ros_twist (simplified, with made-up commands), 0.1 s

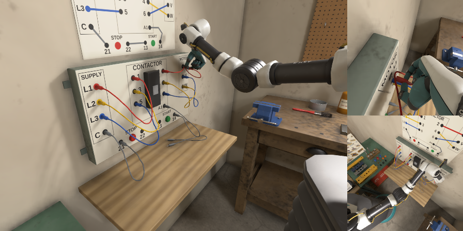R 525 -669 368, 49 2 -87, -42 -87 -26, 1, tips 18 35 106, 19 56 107, 7 45 63, -10 42 56, -22 42 51. Base. Camera 348 306 549, 23 -88 -41, -97 -25 -2

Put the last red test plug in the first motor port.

twist: {linear: {x: 0.000, y: 0.000, z: 0.000}, angular: {x: 0.00, y: 0.00, z: 0.00}}
gripper: {position: 0.000}
thumb: {thumb_x: 0.000, thumb_y: 0.000, thumb_z: 0.000}
index: {index_x: 0.000, index_y: 0.000, index_z: 0.000}
middle: {middle_x: 0.000, middle_y: 0.000, middle_z: 0.000}
ring: {ring_x: 0.000, ring_y: 0.000, ring_z: 0.000}
little: {little_x: 0.000, little_y: 0.000, little_z: 0.000}
cmd_vel: {linear: {x: 0.000, y: 0.000}, angular: {z: 0.00}}
